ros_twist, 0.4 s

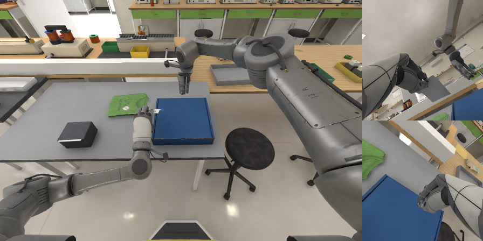R 772 -6 134, -31 0 -95, 95 0 -31, 0, tips 18 47 133, 25 58 136, 6 54 135, -12 55 131. L 561 136 183, 94 5 -33, -33 -2 -94, 0, tips 18 -44 134, 25 -55 136, 6 -57 135, -12 -53 130. Base. Head 0 49. Camera 134 1 624, 66 0 -75, 0 -100 0

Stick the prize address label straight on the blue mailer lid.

right_twist: {linear: {x: 0.000, y: 0.000, z: 0.000}, angular: {x: 0.00, y: 0.00, z: 0.00}}
right_gripper: {position: 0.000}
right_thumb: {thumb_x: 0.000, thumb_y: 0.000, thumb_z: 0.000}
right_index: {index_x: 0.000, index_y: 0.000, index_z: 0.000}
right_middle: {middle_x: 0.000, middle_y: 0.000, middle_z: 0.000}
right_ring: {ring_x: 0.000, ring_y: 0.000, ring_z: 0.000}
left_twist: {linear: {x: 0.047, y: -0.143, z: -0.005}, angular: {x: 0.00, y: 0.07, z: -0.02}}
left_gripper: {position: 0.000}
left_thumb: {thumb_x: 0.000, thumb_y: 0.000, thumb_z: 0.000}
left_index: {index_x: 0.000, index_y: 0.000, index_z: 0.000}
left_middle: {middle_x: 0.000, middle_y: 0.000, middle_z: 0.000}
left_ring: {ring_x: 0.000, ring_y: 0.000, ring_z: 0.000}
cmd_vel: {linear: {x: 0.000, y: 0.000}, angular: {z: 0.000}}
head: {pan: 0.00, tilt: 0.00}
